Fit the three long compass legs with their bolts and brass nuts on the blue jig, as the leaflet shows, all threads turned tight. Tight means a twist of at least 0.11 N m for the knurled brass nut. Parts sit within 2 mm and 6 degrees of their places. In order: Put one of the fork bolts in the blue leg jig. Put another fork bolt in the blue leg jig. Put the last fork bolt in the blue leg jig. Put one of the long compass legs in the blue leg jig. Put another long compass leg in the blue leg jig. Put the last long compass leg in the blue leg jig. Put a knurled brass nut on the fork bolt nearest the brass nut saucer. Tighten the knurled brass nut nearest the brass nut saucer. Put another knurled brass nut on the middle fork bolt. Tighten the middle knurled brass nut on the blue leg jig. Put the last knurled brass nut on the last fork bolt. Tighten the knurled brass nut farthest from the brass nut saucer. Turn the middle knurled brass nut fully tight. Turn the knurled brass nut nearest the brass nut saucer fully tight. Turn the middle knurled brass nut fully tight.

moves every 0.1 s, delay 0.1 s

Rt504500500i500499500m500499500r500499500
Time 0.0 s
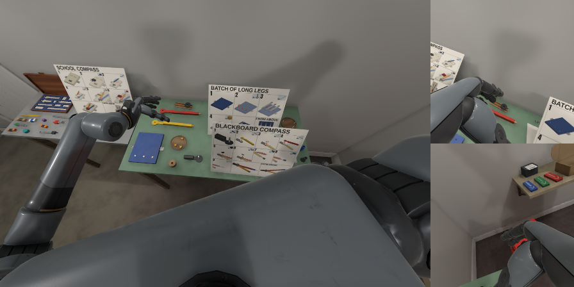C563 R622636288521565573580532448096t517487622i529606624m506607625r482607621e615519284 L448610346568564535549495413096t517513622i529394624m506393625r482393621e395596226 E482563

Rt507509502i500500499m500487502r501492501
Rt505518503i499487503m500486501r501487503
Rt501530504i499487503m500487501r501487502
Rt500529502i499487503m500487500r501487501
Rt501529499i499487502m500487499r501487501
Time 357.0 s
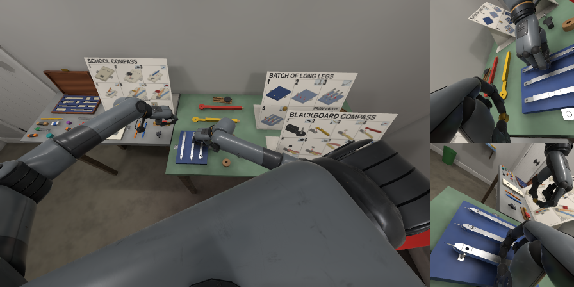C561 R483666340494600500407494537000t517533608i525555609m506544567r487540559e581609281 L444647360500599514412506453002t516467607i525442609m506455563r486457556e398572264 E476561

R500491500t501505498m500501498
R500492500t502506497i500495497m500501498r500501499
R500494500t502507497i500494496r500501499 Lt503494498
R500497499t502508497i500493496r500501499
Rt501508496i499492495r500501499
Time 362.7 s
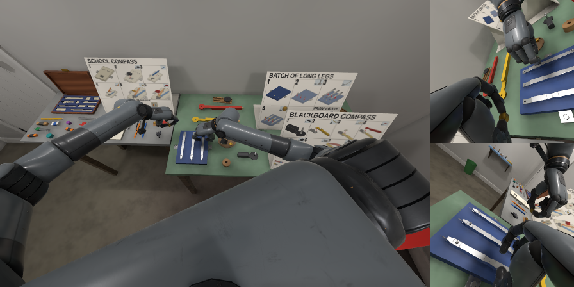C561 R487660344493600503401492513011t517527607i526566609m506544575r487540567e586602290 L445647358499599514414506450002t518468607i525442609m506455563r486457556e397572262 E476561

R510496518498482501500 L521502458500489498500
R510495518499482502500 L527503455500487498500
R511495518499482502500 L533505457499487498500
R511496519498482502500 L538506464498487498500
R510497519498482502500 L540507472497487499500
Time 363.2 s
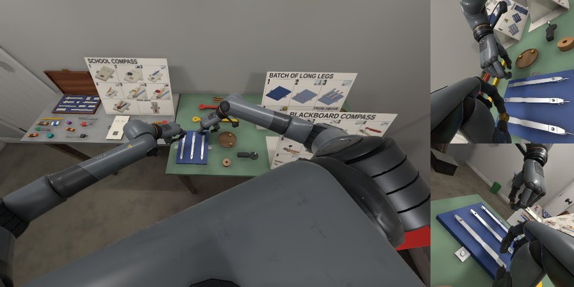C561 R492658354490599498403490480011t517527607i526566609m506544575r487540567e585593305 L459649336500599513427509432002t518467607i525442609m506455563r486457556e390578246 E476561

R509497517499483502500 L542507479497488500500
R508497514500486502500 L542508484497489501500
R506497510500489501500 L540510486497490501500
R504498507499493500500 L534512488497492501500
R502499503499496500500 L521515492
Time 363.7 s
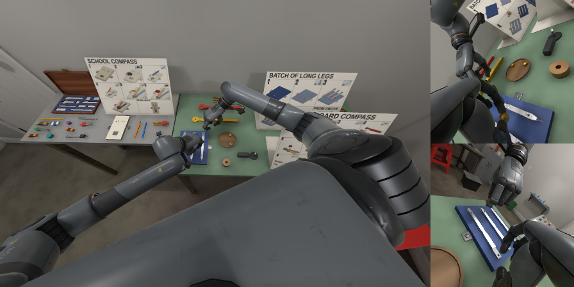C561 R496657361488599494411486456011t517527607i526566609m506544575r487540567e578590313 L481654326498600506443504418002t518467607i525442609m506455563r486457556e402597240 E476561

R500500501500499500500 L509516497499498500500
L502510499
L500503499
hold
hold
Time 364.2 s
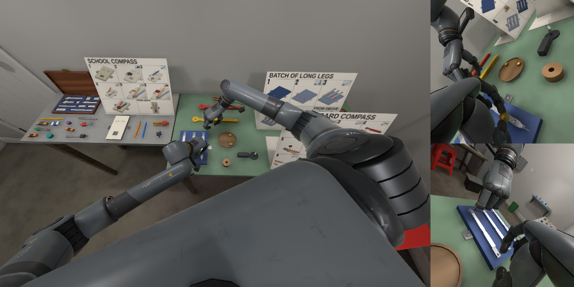C561 R496657362488599493412486454011t517527607i526566609m506544575r487540567e576590314 L484659324497600505445503416002t518467607i525442609m506455563r486457556e408602239 E476561

Lt500494498
Rt513506503i501508503m500501506r500500501
Rt535523501i503532509m500511531r500499515
Rt546542489i505556502m500553549r499526546
Rt535555474i507564483m500596527r494576546
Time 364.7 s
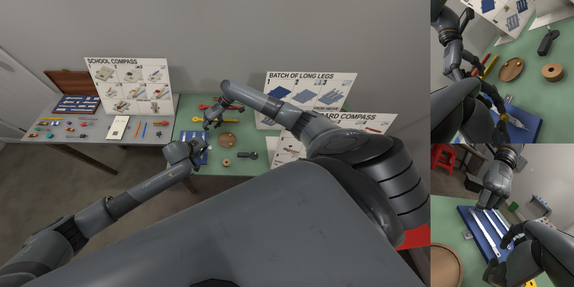C561 R496657362488599493412486454014t552547609i529599618m506557609r487541588e576589314 L484659324497600505445503416002t516467607i525442609m506455563r486457556e408602239 E476561

Rt506556466m500595493r492597516
R500500500t493536476r493578483
Rt488518488i500504496m500511492r497527486
Rt493503500i500496504m500492506r499505495
Rt495493509i499490509m500449521r503473515
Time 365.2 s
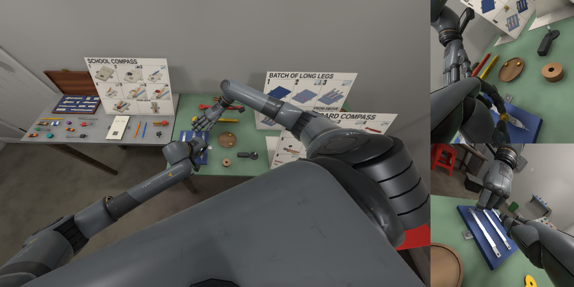C561 R496657362488599493412486454024t560601576i533640599m506644609r479637604e576590314 L484659324497600505445503416002t516467607i525442609m506455563r486457556e408602239 E476561

Rt491485515i498479517m500407497r507424508
Rt482480515i497476517m500409457r508404470
Rt482484510m500446444r505432445
Rt485490505i499490505r501477450
Rt493495502i499495502m500498488
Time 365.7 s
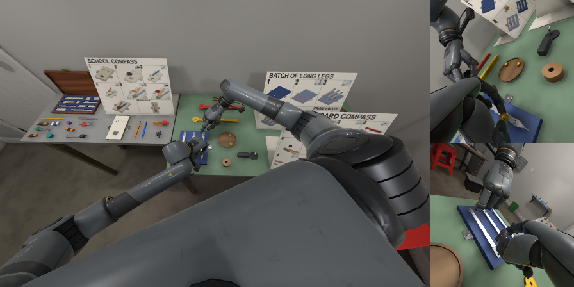C561 R496657362488599493412486454000t539580594i530613619m506540572r487537567e576590314 L484659324497600505445503416002t516467607i525442609m506455563r486457556e408602239 E476561

Rt497498500m500500493r500501492
R500501499t499499499m500501495 L500500500
R500506495500497500500t499499500 L501503500
R499511491500495500500 L502506499501500500500
R499513491500496500500 L502509499
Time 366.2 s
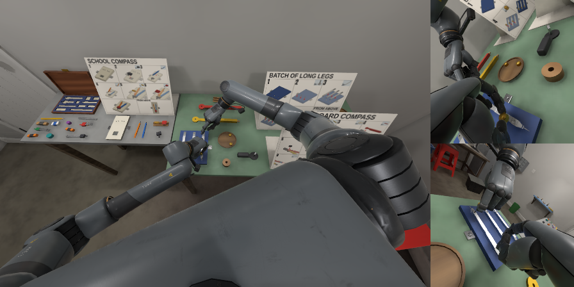C561 R496659360488599493414486451000t535577594i530610620m506540565r487538560e575590313 L485660324497600505445503416002t516467607i525442609m506455563r486457556e409602239 E476561

R499513493500497500500 L501509499
R499511495 L500507499
R500509498500499500500 L500505500
R500505499 L500504500
L500503500
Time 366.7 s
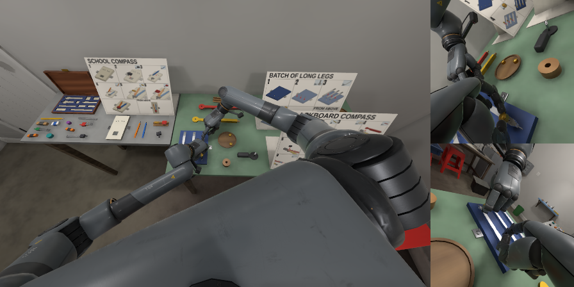C561 R496664358488599493416486448000t535577594i530610620m506540565r487538559e573592313 L485664324497600506445503416002t516467607i525442609m506455563r486457556e410603238 E476561

R500500500
L500501500
R500502500 L500502500
R500505500
R500505500
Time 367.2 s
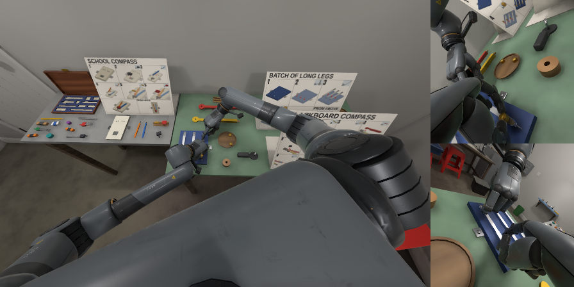C561 R496666358488599493416486448000t535577594i530610620m506540565r487538559e573592313 L485665324497600506445503416002t516467607i525442609m506455563r486457556e410604238 E476561

R500503500 L500500500
R500503500
hold
R500503500
Ri500499501
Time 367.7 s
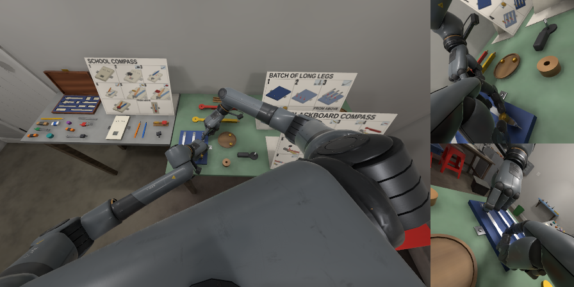C561 R496667358488599492416486448000t535577594i530611620m506540565r487538559e572593313 L485665324497600506445503416002t516467607i525442609m506455563r486457556e410604238 E476561

hold
hold
Ri500498501 L500500500500508500500
L501500500500516500500
L501501501499524500500
L502501500499530500500t503494498
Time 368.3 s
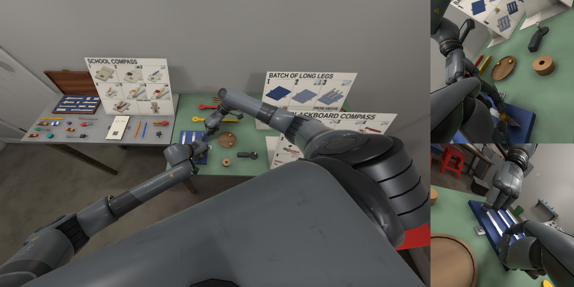C561 R496667358487599492416485448000t535577594i530611621m506540565r487538559e572593313 L485665324498600506433503426002t516467607i525442609m506455563r486457556e405598244 E476561

L502500500500532499500e483455544
L502500500499532499500
L501500501499532500500e501452547
L501500500499531500500
L501500500499531500500
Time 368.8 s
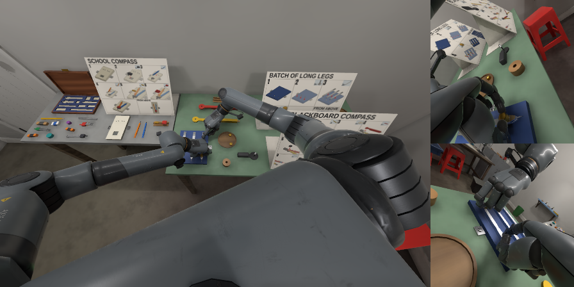C561 R496667358487599492416485448000t535577594i530611621m506540565r487538559e572593313 L486665324501600506404503471002t518468607i525442609m506455563r486457556e401578263 E476561

L501500499499532500500
L502500498499533499500
Ri500497501 L502500498498533499500
L501500498499533500500
L501500498499533500500
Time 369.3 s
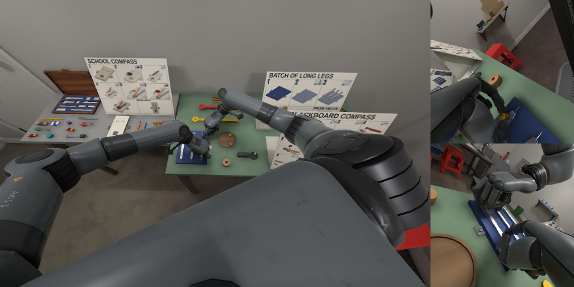C561 R496667358487599492416485448000t535577594i530611621m506540565r487538559e572593313 L486665324505600505405503530003t518468607i525442609m506455563r486457556e411575274 E476561

L501500499499533500500
Ri500497501 L501500499500532501500
L501500499500532501500e534497515
Ri500496501 L500500498500533501500
L500500498500533500500
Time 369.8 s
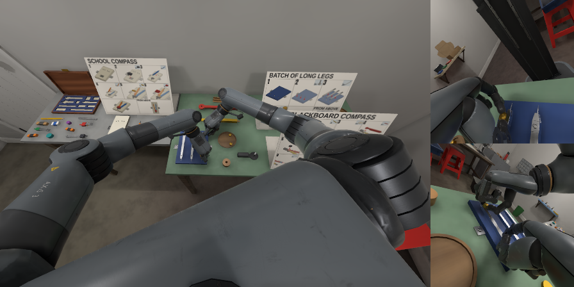C561 R496667358487599492416485448000t535577594i530610620m506540565r487538559e572593313 L487665323506600500444503583003t518468607i525442609m506455563r486457556e431576282 E476561

L500501499500532500500
L500501499500532501500
L499500499500533501500
L499500499500533501500
L499501499501532501500
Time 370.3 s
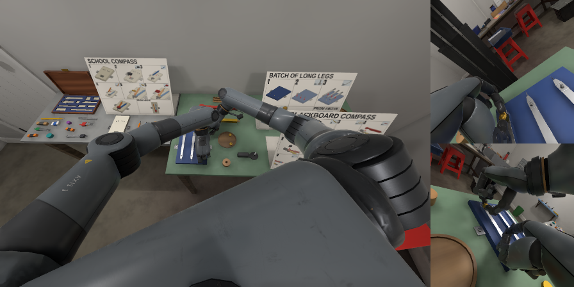C561 R496667358487599492416485448000t535577594i530610620m506540565r487538559e572593313 L487665322506600497496504600003t518468608i525442609m506455563r486457556e444576285 E476561

L499501499501532500500
L498500499500532500500
Ri500496502 L499500500500527501500t500494497
L499501500500520501500
L499501500500511500500
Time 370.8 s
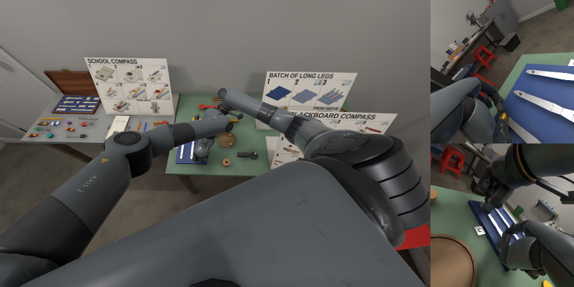C561 R496667358487599492416485448000t535577594i530610620m506540565r487538559e572593313 L486665321503600494554503584002t517468607i525442609m506455563r486457556e452575285 E476561

Le499503498
hold
L500500500
hold
hold
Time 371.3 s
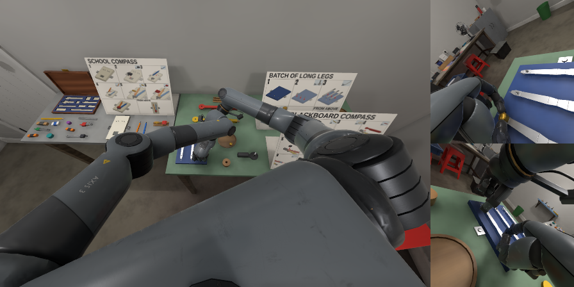C561 R496667358487599492416485448000t535577594i530610621m506540565r487538559e572593313 L486665321502600494559503581002t517468607i525442609m506455563r486457556e452576285 E476561

Lt501495499i500505498
Lt501498499i500502499
Lt500501500i500499500
Lt500501500
Lt500502500i500498500
Lt500502500i500498500
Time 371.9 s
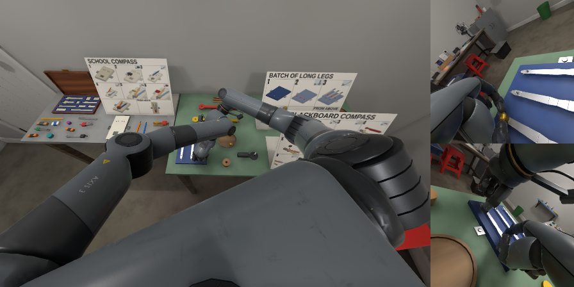C561 R496667358487599492416485448000t535577594i530610621m506540565r487538559e572593313 L486665321502600494559503581006t517470607i525440609m506455563r486457556e452576285 E476561

Lt500504501i500497500
Lt500503500
Lt501500500i500497500m500501505r500502505
Lm500502507r500501505
Ri500496501 L500500500500499500500m500502507r500501505
L500500501501490501500m500500506r500501506
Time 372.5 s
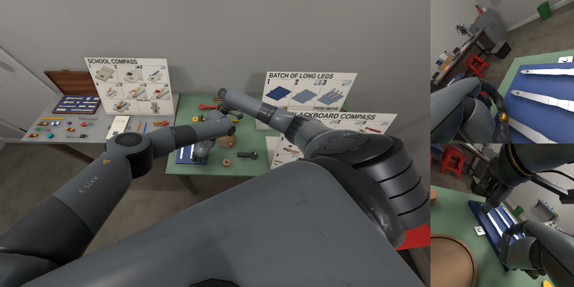C561 R496667358487599492416485448000t535577594i530610621m506540565r487538559e572593313 L486665321502600494559503581008t517471608i525437609m506457569r487459560e452576285 E476561

L501499501502477502500m500499504
L501499501502463502500m500499503r500500504
L501500501502452502500r500500502
L500500502502447502500e469504498
L500500503502447502500
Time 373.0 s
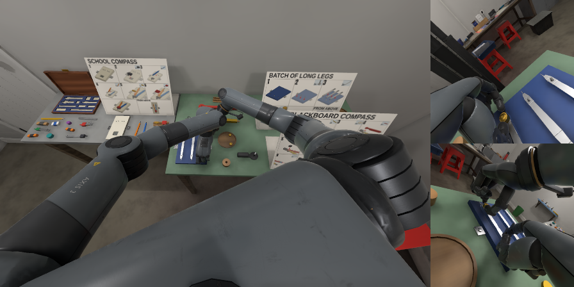C561 R496667358487599492416485448000t535577594i530610620m506540565r487538559e572593313 L487665322500600499491501600008t518471608i525436609m506456575r487460567e443578283 E476561

L500500503501447501500
L500500502500447499500e450508483
L499499503500447499500
L498499503501447499500
L498500502501446499500
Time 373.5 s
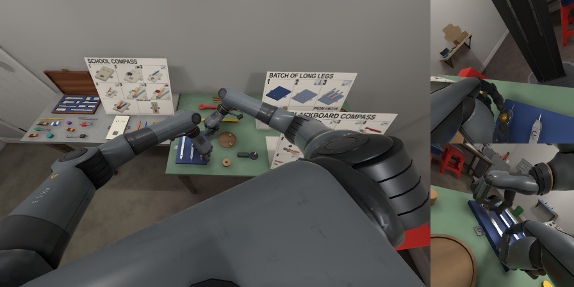C561 R496667358487599492416485448000t535577594i530610620m506540565r487538559e572593313 L487665324499600500412499548008t518471608i525436609m506456575r487460567e418582274 E476561

L498501501501447500500e459503469
L498501500501450500500
R501503500 L499500500501453499500
Ri500496502 L500500499501455499500e487525461
L500500499501455499500
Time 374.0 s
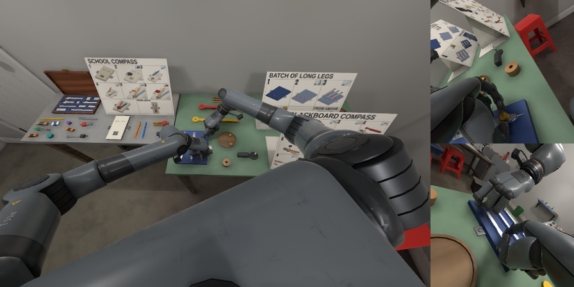C561 R496667358487599492416485448000t535577594i530610620m506540565r487538559e572593313 L485665324499600499406499466008t518471608i525436609m506456575r487460567e404585261 E476561

L499501499502456499500
L499501499502462500500
L499501499501472501500
L500500500501485501500
Ri500497501
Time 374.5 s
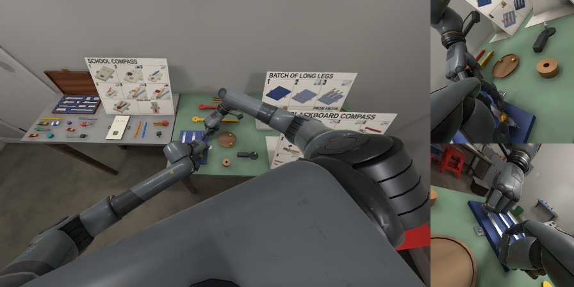C561 R496666358487599492416485448000t535577594i529610621m506540565r487538559e572593313 L485665324501600499447499415008t518471608i525436609m506456575r487460567e410603240 E476561

hold
hold
Lt500497500i500504500
Lt500496500i500505500
Lt500496500i500505500
Lt500502500i500505500
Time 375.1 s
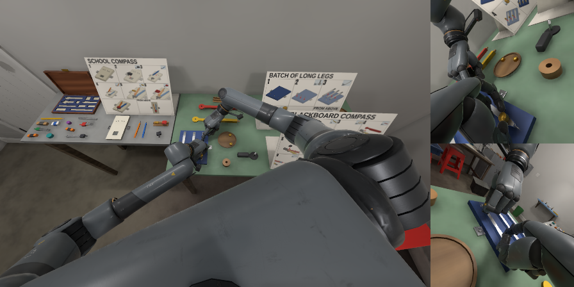C561 R496667358487599492416485448000t535577594i529610621m506540565r487538559e572593313 L485665324500600500448500415005t518469608i525439609m506456575r487460567e411604238 E476561

Lt500502500i500501500
Lt500498498i500502498m500500499r500500499
Lt501495498i500504497m500500497r500500497
Lt500497499i500502498
Ri500497501 L500500500500502500500t500497500i500503499m500500497r500500497
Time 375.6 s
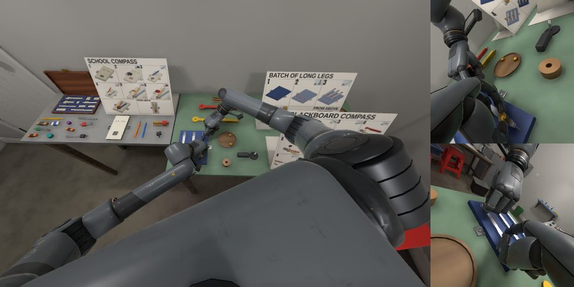C561 R496667358487599492416485448000t535577594i530610621m506540565r487538559e572593313 L485665324500600500448500415003t517469607i525442608m506456573r487460565e411604238 E476561

L500500500500509500500m500500497r500500497
L501501501500517500500m500500497r500500497
L502501501500525500500m500500497
L501500501500530499500m500500497r500499498
L501500501499533499500t501496498i500504498
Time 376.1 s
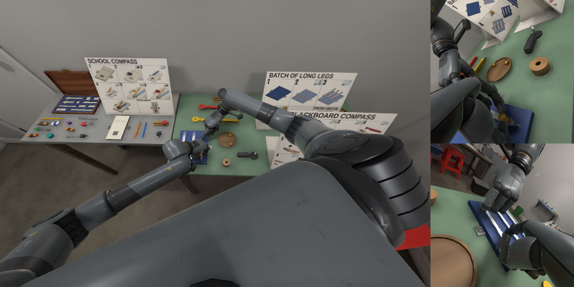C561 R496667358487599492416485448000t535577594i530610621m506540565r487538559e572593313 L485665324499600501425500434003t517469608i525443609m506456568r487460561e405595249 E476561

L501500501499533500500m500500498r500499498
L501501500499533500500t501495498i500505497m500499498r500499498
L501501500499533500500i500506497m500499498r500499498e510478531
L501500500499533500500t501494498r500499498
L502500499499533500500m500500499
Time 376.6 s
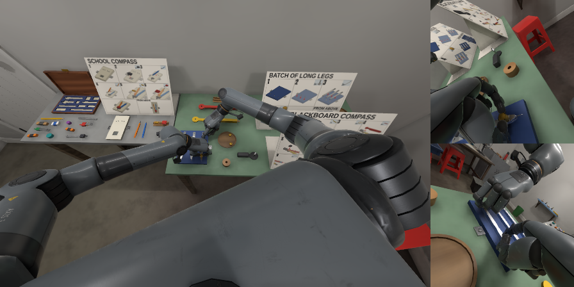C561 R496667358487599492416485448000t535577594i530610620m506540565r487538559e572593313 L486665324499600501401499489003t517468607i525443608m506455565r487458558e406581266 E476561

L502500499499533499500m500500499
L501500499499534499500
L501500499499534500500
L501500499499533501500
L501500499500532501500t501495498
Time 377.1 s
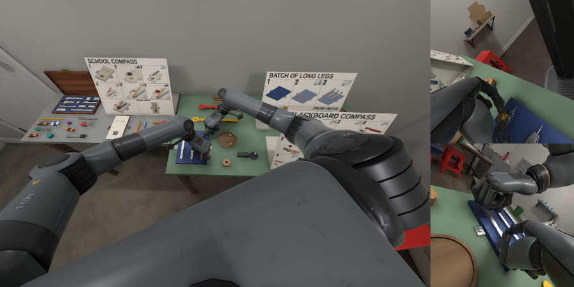C561 R496667358487599492416485448000t535577594i530610620m506540565r487538559e572593313 L487665323500600500413500549003t517468607i525443609m506455564r486457557e420580276 E476561

L501500498500533500500t501494498
L501500498499533500500e533494515
L501500499499533501500
L500500499500533501500
L500500498500533500500
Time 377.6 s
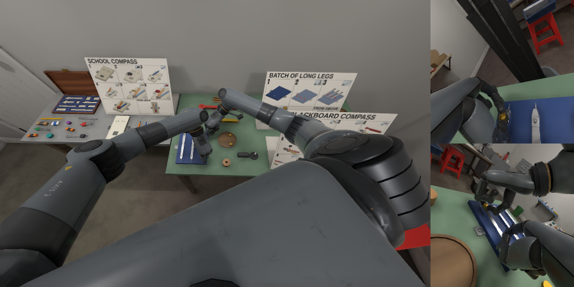C561 R496667358487599492416485448000t535577594i530610620m506540565r487538559e572593313 L487665323500600500451501587003t517468607i525443609m506455564r486457557e433578282 E476561

L500500498500533500500
Ri500496501 L500500499501533501500
L500501499501533501500e520494504
L499501499500533500500
L499500499500532500500
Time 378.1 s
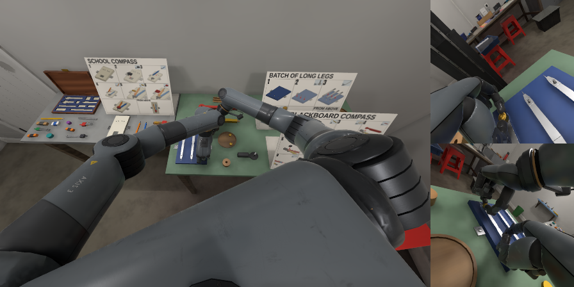C561 R496667358487599492416485448000t535577594i530610620m506540565r487538559e572593313 L487665322500600500511500599003t517468607i525443609m506455564r486457557e446577284 E476561

Ri500496502 L499500499500531501500
L499501500501526501500e503503498
L500501500501518500500
L500501500500509500500t500496499i499505498
Lt500495498
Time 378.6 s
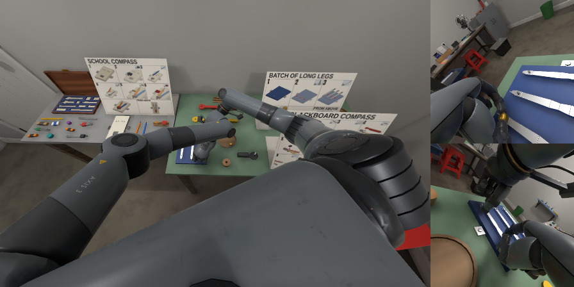C561 R496667358487599492416485448000t535577594i530610621m506540565r487538559e572593313 L486665322500600500558500582003t518468607i525443609m506455564r486457557e449577285 E476561

hold
Lt501497499i500504498
Lt501498499i500503498
Lt500499500i500501500
Lt500501500i500499500
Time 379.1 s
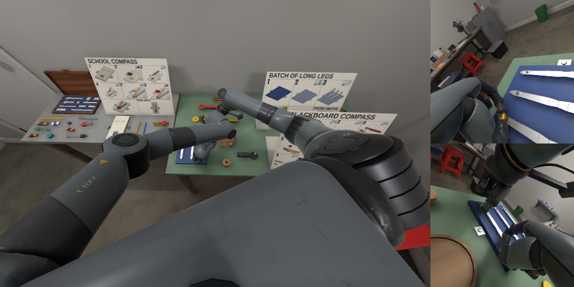C561 R496667358487599492416485448000t535577594i529610621m506540565r487538559e572593313 L486666322500600500560500580003t517468607i525443609m506455564r486457557e450577284 E476561

L500500500t500501500i500498500
Ri500497501 Lt500502500i500498500
Lt500503500i500497500
Lt500504500i500497500
Lt500502500i500496500m500501503r500501503
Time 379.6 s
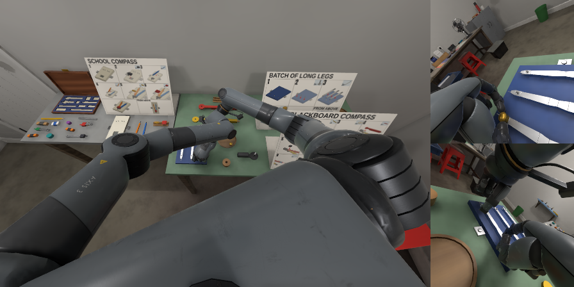C561 R496667358487599492416485448000t535577594i530610621m506540565r487538559e572593313 L486666321500600500560500580009t517472607i525439609m506455564r486457557e450577284 E476561

L500500500500496500500t500499500m500500506r500502506
L500499501500485500500m500500506r500502507
L501498501500472500500m500500506r500501505
L501499501500460500500m500501505r500500504
L501500502500451500500m500501504
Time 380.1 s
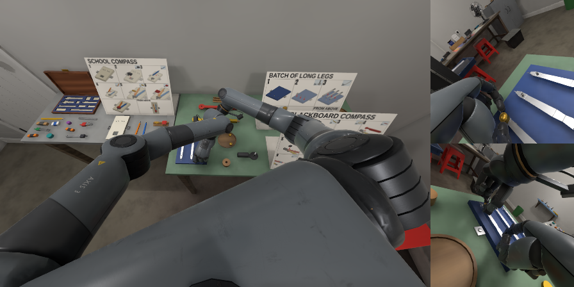C561 R496667358487599492416485448000t535577594i530610620m506540565r487538559e572593313 L486665322500600500533500594009t517471607i526436609m506456571r487460564e449577284 E476561

L500500503500447500500e470506495
L500500503500447499500r500500501
Ri500496502 L500500503501447499500
L499500503501447500500e450509480
L498500502500446499500
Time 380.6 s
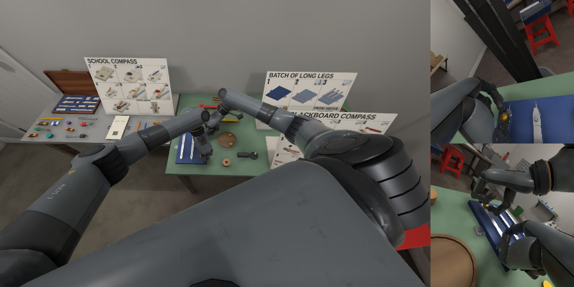C561 R496667358487599492416485448000t535577594i530610621m506540565r487538559e572593313 L487665323499600500441499580009t517471607i526436609m506456574r487460567e432582279 E476561

Ri500496501 L498500502500446499500
Ri500497501 L498500502501447499500
Ri500497501 L498500501501448500500
Ri500496501 L498501500501449500500
Ri500496501 L499500500501451499500
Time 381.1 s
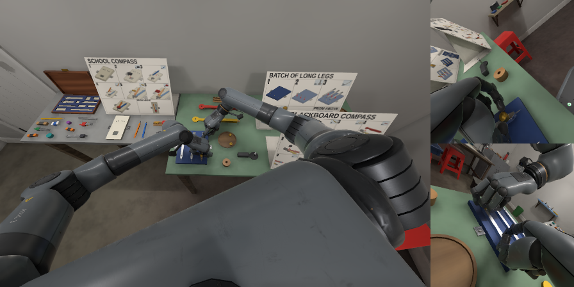C561 R496666358487599492416485448000t535577594i530610621m506540565r487538559e572593313 L486665324498600499400498494009t517471607i526436609m506456574r487460567e410587264 E476561

L500500499502452499500
L500501499502452500500
L500501499502458500500
L499501499502466500500
Ri500497501 L499501499501479500500
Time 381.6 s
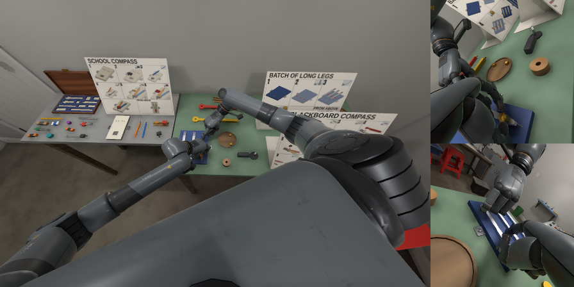C561 R496667358487599492416485448000t535577594i529610620m506540565r487538559e572593313 L485665324501600499442500418009t517471607i526436609m506456574r487460567e412605238 E476561

L501500500
L501500501501499501500
hold
hold
Lt500499501i500502500
Ri500496502 Lt500496501i499505500
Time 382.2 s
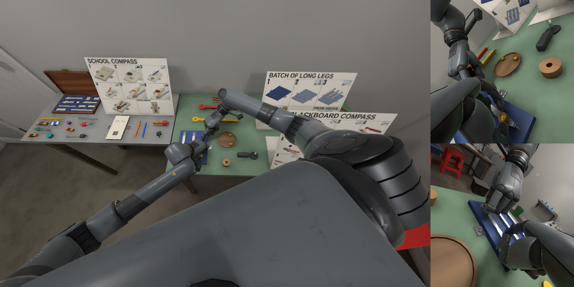C561 R496667358487599492416485448000t535577594i530610620m506540565r487538559e572593313 L485665324500600500448500414009t517471607i526436609m506456574r487460567e414607236 E476561

Lt500496500
Li499505500
Lt500503500i499505500
Lt500501499i500501499
L500500500t501498498i500502498m500500499r500500499
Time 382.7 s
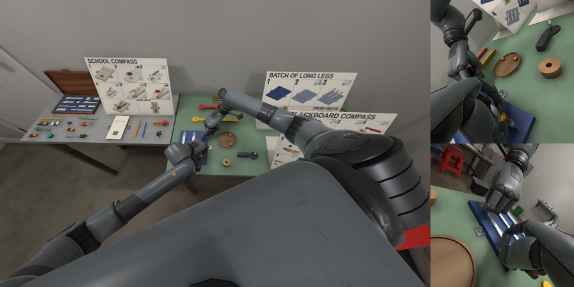C561 R496666358487599492416485448000t535577594i530610621m506540565r487538559e572593313 L485665324500600500448500415005t517471608i525443610m506456574r487460567e414607236 E476561

Lt501495498i500504497m500500497r500500497
L500500500500501500500t501497499i500503498
L500499500500506500500t500496499i499504498m500500497r500500497
L501499501500513500500m500500497r500500497
L501500501500522500500m500500497r500500497
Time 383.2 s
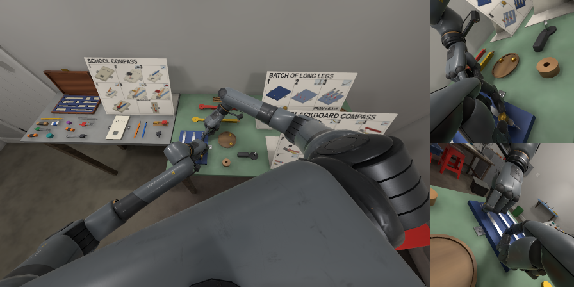C561 R496666358487599492416485448000t535577594i530610621m506540565r487538559e572593313 L485665324500600500440500420003t517469607i525443609m506456570r487459563e411604238 E476561

L501500501500529500500i500505498m500500497r500500497
L501500501499532499500t501495499m500500497r500500497
L501500500499533499500t501494498i499506497m500500497
L501500500499533500500m500500497r500499498e497470536
L501500500499533500500t501493498i499507497r500499498
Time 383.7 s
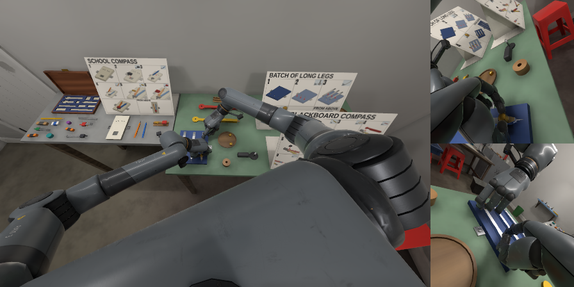C561 R496667358487599492416485448000t535577594i530610621m506540565r487538559e572593313 L486665324500600501406500466002t517469607i525443609m506456565r487459558e404589256 E476561

L501500500499533500500m500499498
Ri500497501 L501500500499534500500r500499499
L501500499499534500500
L501500499499533500500
L501500499499533500500
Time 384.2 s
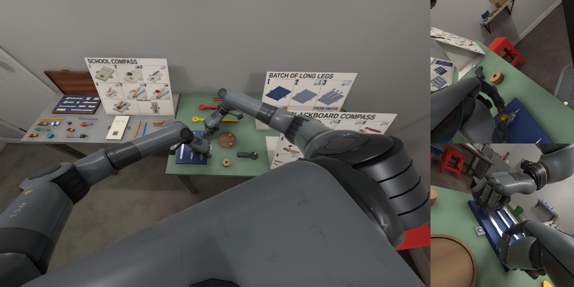C561 R496667358487599492416485448000t535577594i530610621m506540565r487538559e572593313 L486665324500600501402500521002t517468608i525443609m506455564r487458557e410583267 E476561

Ri500496501 L501500499499533500500
L501500499499533500500
L501500499499533500500
L500500499500533500500
L500500499500533501500
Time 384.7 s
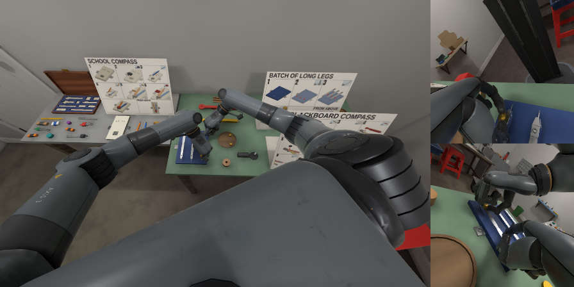C561 R496667358487599492416485448000t535577594i530610620m506540565r487538559e572593313 L487665323501600500437501578002t517468608i525443609m506455564r486458557e428581278 E476561

L500500499500533501500
L500500499500533501500e530492511
L500500499500533501500
Ri500496502 L500500499500533501500
L500500499500533500500
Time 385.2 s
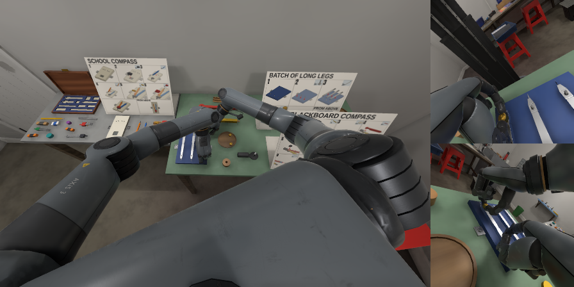C561 R496667358487599492416485448000t535577594i530610620m506540565r487538559e572593313 L487665322500600500487500599002t517468608i525443609m506455564r486458557e441579283 E476561

L500500499500533500500
L499500499501533501500
L499500499501532501500e509494503
L500500500500528500500
L500500500500522500500
